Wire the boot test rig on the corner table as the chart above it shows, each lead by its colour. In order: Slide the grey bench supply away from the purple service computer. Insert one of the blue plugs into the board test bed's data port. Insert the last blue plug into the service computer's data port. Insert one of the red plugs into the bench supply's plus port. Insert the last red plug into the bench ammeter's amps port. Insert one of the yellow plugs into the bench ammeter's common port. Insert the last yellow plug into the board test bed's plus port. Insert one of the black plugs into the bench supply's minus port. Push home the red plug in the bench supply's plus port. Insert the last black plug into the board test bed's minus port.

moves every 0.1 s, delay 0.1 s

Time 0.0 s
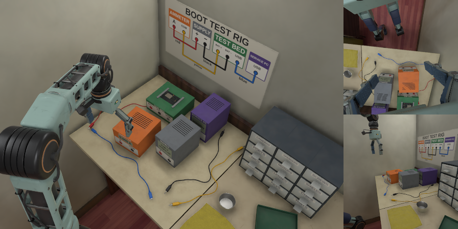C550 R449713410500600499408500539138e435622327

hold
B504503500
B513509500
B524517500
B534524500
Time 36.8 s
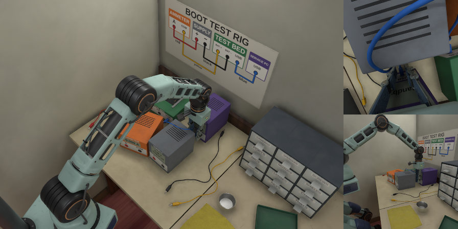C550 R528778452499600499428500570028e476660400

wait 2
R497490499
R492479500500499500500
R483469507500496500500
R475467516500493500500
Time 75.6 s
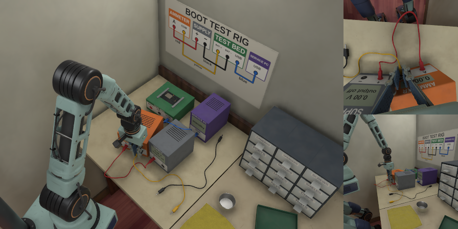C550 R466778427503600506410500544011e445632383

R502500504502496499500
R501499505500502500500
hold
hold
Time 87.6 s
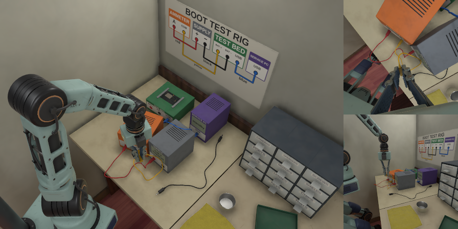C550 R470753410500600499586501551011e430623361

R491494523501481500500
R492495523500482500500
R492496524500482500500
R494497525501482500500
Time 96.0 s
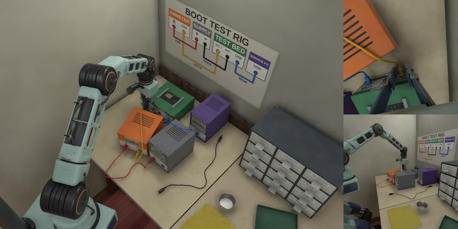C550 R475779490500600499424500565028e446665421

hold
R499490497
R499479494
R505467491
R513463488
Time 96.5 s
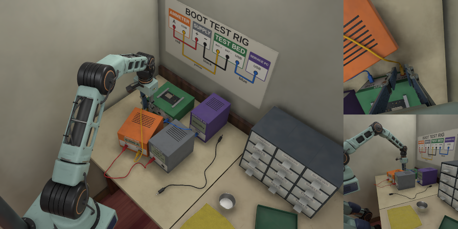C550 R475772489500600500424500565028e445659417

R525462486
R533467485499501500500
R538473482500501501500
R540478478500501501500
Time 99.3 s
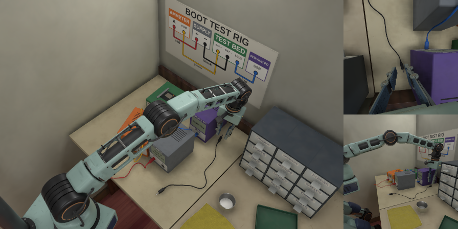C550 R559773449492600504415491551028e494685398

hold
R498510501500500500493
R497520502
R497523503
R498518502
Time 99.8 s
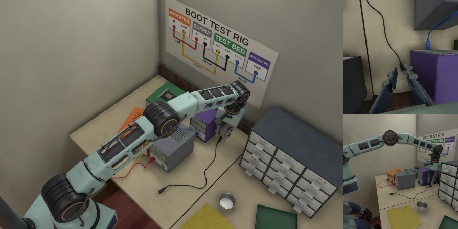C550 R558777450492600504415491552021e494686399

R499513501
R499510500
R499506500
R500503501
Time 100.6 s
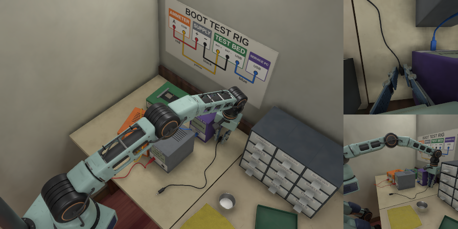C550 R558784450492600503415491552020e494689400

hold
hold
hold
hold
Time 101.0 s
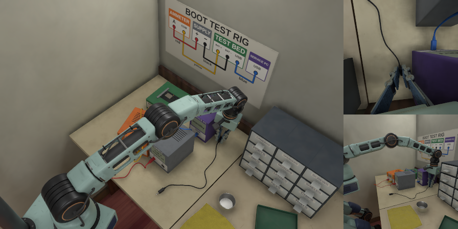C550 R558784450492600504415491552011e494689400

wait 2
R499491497
R498480494500501500500
R493471485
R484471475500502500500
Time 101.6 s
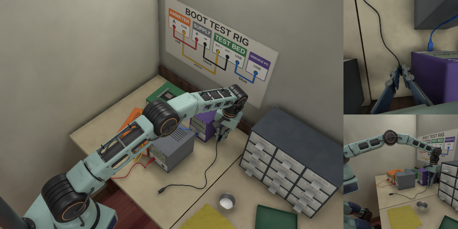C550 R556777447492600504415491552011e492680398

R476475468500503500500
R470482464499503500500e475450485
R466489462
R464492463498502500500
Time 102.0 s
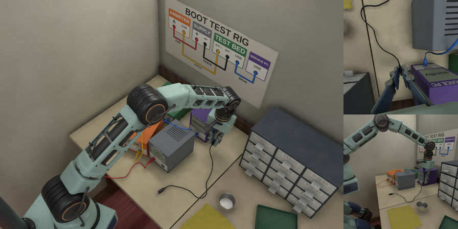C550 R544769433494600505417492555011e482657390

R464495462498503499500
R464497463498503499500
R464498464498503500500
R463498464497503500500
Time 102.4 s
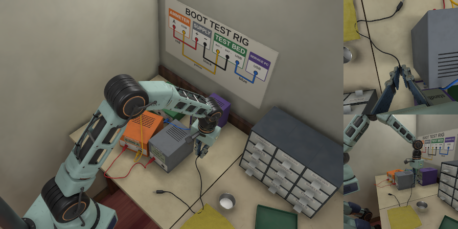C550 R528767416496600503420495559011e470642382

R463499466497503499500
R462500467498503499500
R458502469498504499500
R457504475498504499500
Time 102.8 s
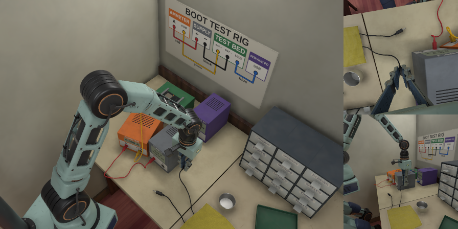C550 R510767402499600501423498564011e458632374

R454508484498504500500
R454511494499504500500
R458514503499504500500
R464515508500503501500
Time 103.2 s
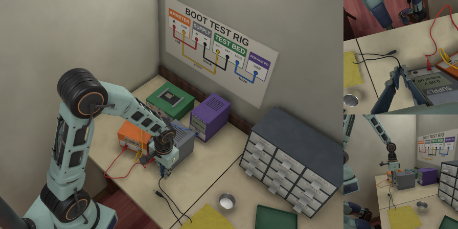C550 R491771398500600499427501568011e449629372

R475516512500502501500
R486514514500502501500
R497510512
R504506508
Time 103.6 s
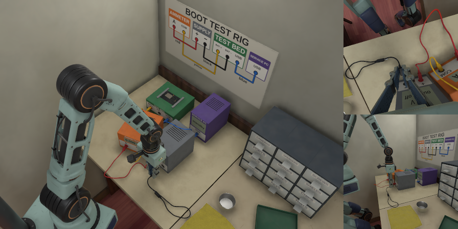C550 R484777404499600499429501570011e449631378

R504503504
hold
hold
hold
hold
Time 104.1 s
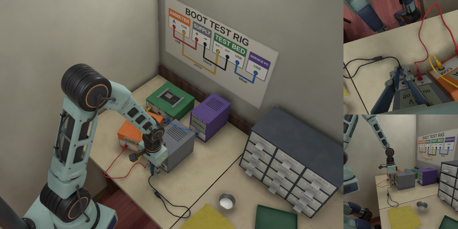C550 R485778405499600499429500570011e451632379

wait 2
R504499503
R507499506500501500500
R506500505
R504500504
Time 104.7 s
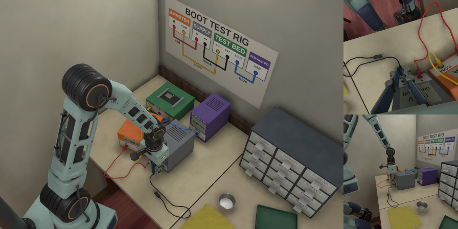C550 R487778406499600499429500571011e451632380

R504500504
R505500505
R507500507501500499500
R508500508
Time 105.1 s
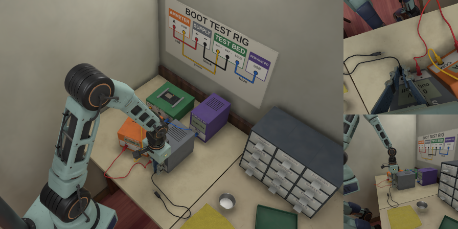C550 R488778408499600499429500571011e452633381

R506500506503500497500
R506501506504500496500
R507499506500500500500
R507498507496500504500
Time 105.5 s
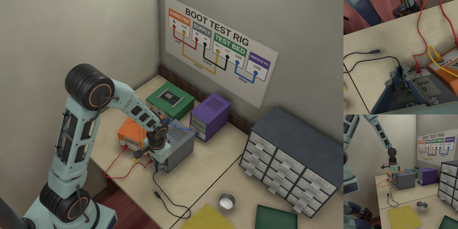C550 R489778409501600501429500571011e453633381

R505498506498502502500
R503500504502504497500
R504500503504499496500
R504500502503494497500
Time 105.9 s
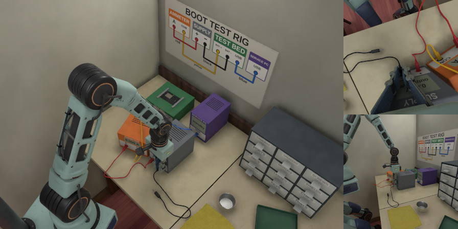C550 R490778410499600499431500572011e453634382

R504499503501497499500
R504499504500502500500
hold
hold
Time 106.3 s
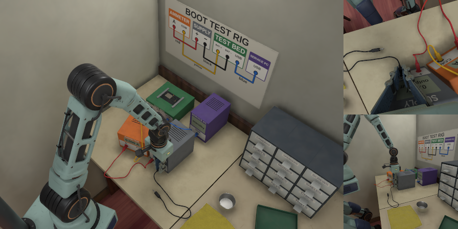C550 R490778409499600499429500570011e453634382

hold
R502499503
R501499501
R500499500
R499499499
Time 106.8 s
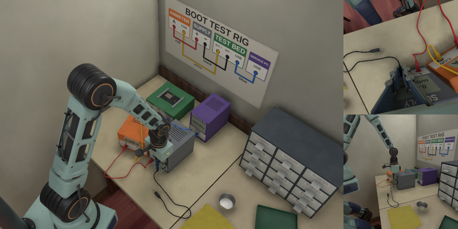C550 R490778409499600499429500570011e453633381

hold
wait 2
R500499500
R501499500500500500517
hold
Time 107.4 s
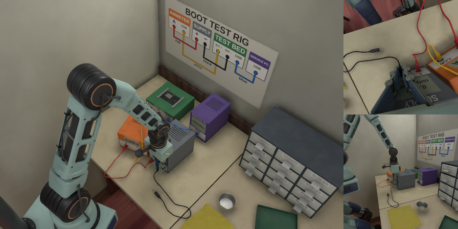C550 R490778409499600500429500570011e453633381

hold
R500500501
hold
hold
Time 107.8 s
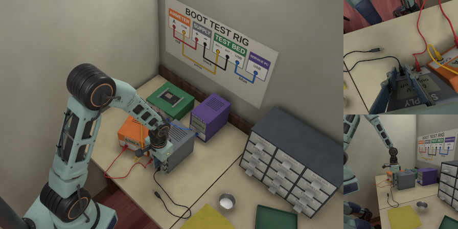C550 R490778410500600500429500570028e453633381

hold
R497492499500500500492
R493485499
R487484505
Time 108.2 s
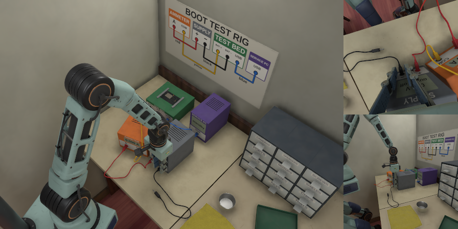C550 R489774410500600500429500571020e450632379

R481487512
R482491516
R485495515
R490498512
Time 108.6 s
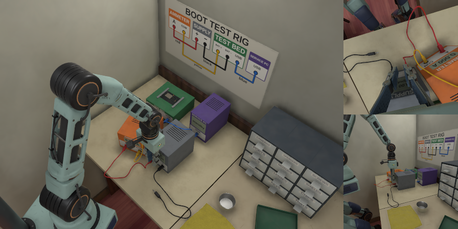C550 R481770415500600500429500570020e444630378

R493499509
hold
hold
hold
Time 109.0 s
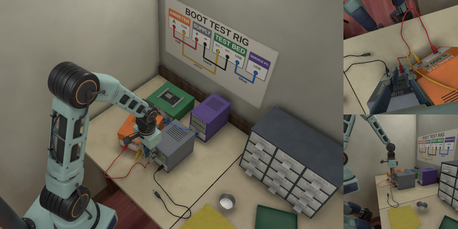C550 R480770418500600499429500570020e444630379

hold
hold
R501508502
R503516503
R503517503
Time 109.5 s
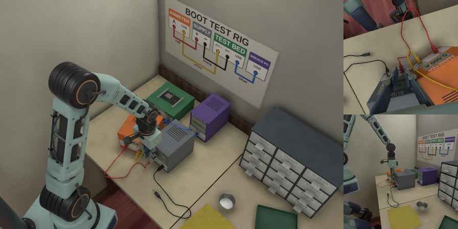C550 R480772418500600500429500571020e446631382

R501513501
R500509500
R500505499
hold
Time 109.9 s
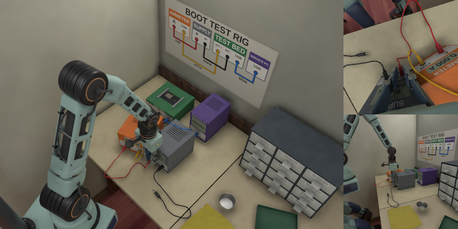C550 R480777419500600499429500570020e448633385

R500500500
hold
hold
R500500500500500500480
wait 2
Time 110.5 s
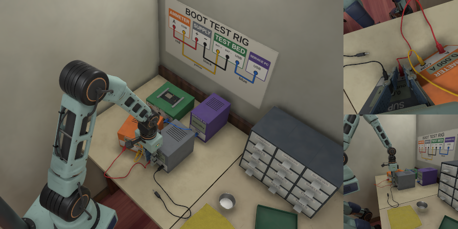C550 R480778419500600500429500570018e448633385

hold
hold
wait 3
R501500502
R503500504
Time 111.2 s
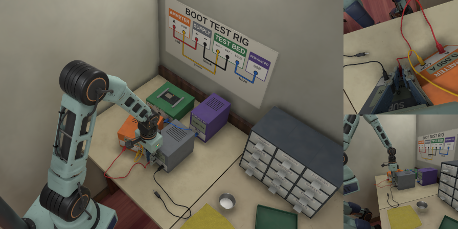C550 R480778419500600500429500570011e448634385

R505500506
R507500507
R508501509
R510501511
